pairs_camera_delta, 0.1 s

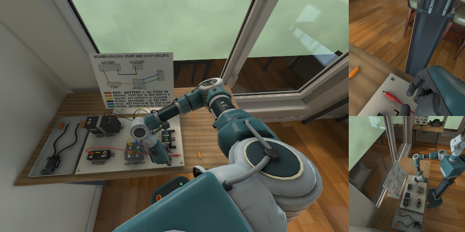R -22 191 584, 39 28 88, 24 89 -39, 6, tips 17 31 106, 18 62 107, 7 43 74, -10 40 66, -21 39 59. Base. Head -29 57. Camera 646, 0 -54 -84

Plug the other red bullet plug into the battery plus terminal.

position x=+19 y=+6 z=+10 rotation rx=+0.0 ry=-0.2 rz=-0.4 grip=-5 thumb thumb_x=+1 thumb_y=+5 thumb_z=-2 index index_x=+1 index_y=-5 index_z=-2 middle middle_x=+0 middle_y=+1 middle_z=-1 ring ring_x=+0 ring_y=+0 ring_z=-2 little little_x=+0 little_y=+1 little_z=-1 | base forward=+0 left=+0 turn_left=+0.0 | head pan=+0.1 tilt=+0.0
